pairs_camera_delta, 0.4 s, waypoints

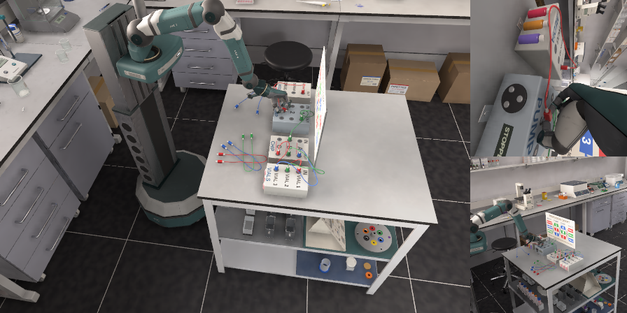R 250 -219 1612, 45 88 13, 82 -47 34, 8, tips 16 30 107, 18 60 108, 6 45 62. Base. Camera 1173, -5 -65 -76

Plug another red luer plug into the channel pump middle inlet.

position x=-4 y=-5 z=+5 rotation rx=+0.0 ry=-0.3 rz=-0.4 grip=+1 thumb thumb_x=+0 thumb_y=+0 thumb_z=+0 index index_x=+0 index_y=+1 index_z=+0 middle middle_x=+0 middle_y=+0 middle_z=+0 | base forward=+0 left=+0 turn_left=+0.0
